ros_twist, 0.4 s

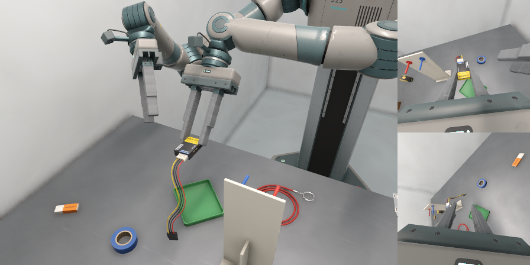R 774 -289 263, 55 53 -65, -27 -62 -74, 46. L 767 -168 236, 71 12 -70, 5 -99 -11, 39. Camera 1181 159 664, -63 -47 -62, -57 82 -5

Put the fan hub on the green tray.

right_twist: {linear: {x: 0.001, y: 0.000, z: 0.000}, angular: {x: 0.00, y: 0.00, z: 0.00}}
right_gripper: {position: 0.046}
left_twist: {linear: {x: -0.013, y: -0.015, z: -0.224}, angular: {x: -0.17, y: 0.06, z: 0.25}}
left_gripper: {position: 0.029}
